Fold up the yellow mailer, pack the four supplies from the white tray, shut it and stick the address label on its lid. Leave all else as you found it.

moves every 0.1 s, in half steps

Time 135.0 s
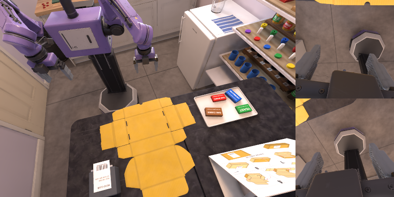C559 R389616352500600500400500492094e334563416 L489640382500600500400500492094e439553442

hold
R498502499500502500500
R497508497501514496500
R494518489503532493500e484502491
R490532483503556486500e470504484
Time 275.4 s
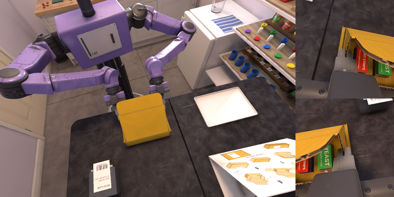C559 R455655317518565426403499476002e377585324 L509656329518564425403500476002e548622438

hold
hold
R498502499500500500500 L501502498502500501500
L501500498
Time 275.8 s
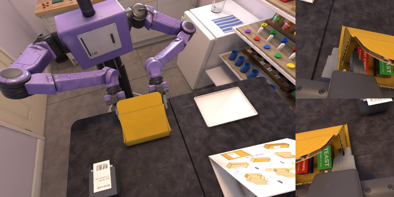C559 R455656317519563425403500476002e378585324 L509657329518563424403500476026e548623438

R500500500
L501496503
L496486517
L491472532
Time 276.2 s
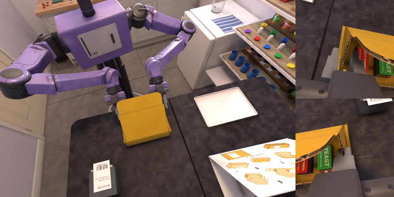C559 R455656317518563425403500476002e378585324 L509656329518563425403500476026e548622439

L488462545
L488458547499500504500
L497458541495502526500
L506458530492502549500
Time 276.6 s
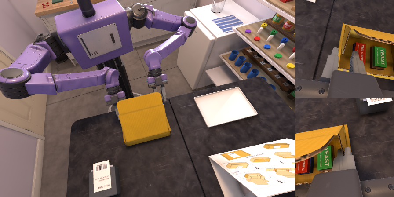C559 R455656317518563425403500476002e378585324 L507650337517563424403498476026e550618445

L516454523490504567500
L520452520491506576504
L523448520495506578500
L526448519499506578500
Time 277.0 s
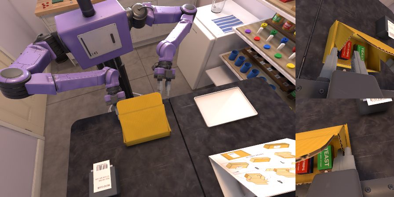C559 R455656317518563425403500476002e378585324 L510642341487561422412456480030e551609461

L531452518502506578500
L538456515506508578500
L545462512509508578500
L547468509514510578500
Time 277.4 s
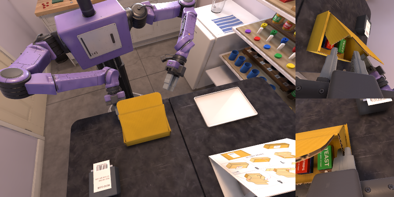C559 R455656317518563425403500476002e378585324 L516635344458553426440423479030e549604468

L549474506517514576500e504520479
L546480499521516574500e508534458
L533490486525518571500
L511502472529520569500
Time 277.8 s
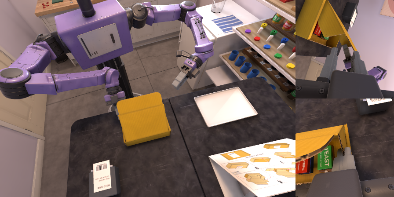C559 R455656317518563425403500476002e378585324 L523631345435540435471408473030e550609463

L485510464533524567500
L465512463537526564500
L452512467539528561500
L449512469541530558500
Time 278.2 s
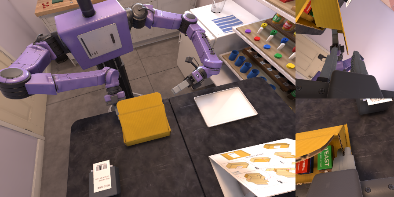C559 R455656317518564425403500476002e378585324 L520633339413519455506412452030e550617446

L450514470543532554500e477542397
L454512472542534549500e470538399
L467510481531524532500
hold
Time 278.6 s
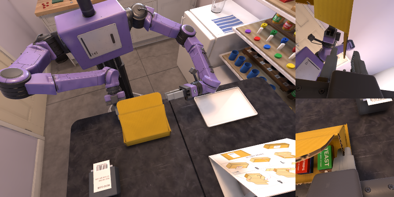C559 R455656317518564425403500476002e378585324 L512635334403501475517431430030e546623429

hold
hold
hold
hold
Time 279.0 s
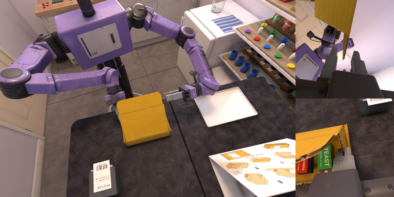C559 R455656317518563425403500476002e378585324 L511635334403500476518433428030e545624428

hold
L484500492500502500500
L467500485
L460500484
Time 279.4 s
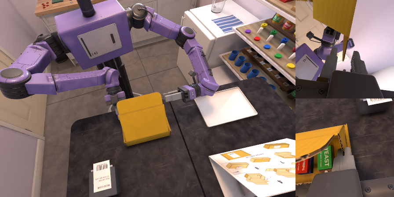C559 R455656317518563425403500476002e378585324 L509635333403500477517433428030e545624427

L465498487
L472498491
L476498494
L483500496
